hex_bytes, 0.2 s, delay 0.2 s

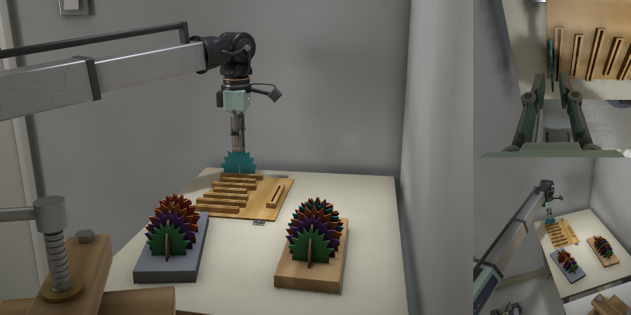R -7 311 1166, -1 100 0, -20 0 -98, 20. Base. Camera 401, -1 28 96, 100 3 0

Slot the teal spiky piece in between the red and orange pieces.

800800800800800800FFF800800800
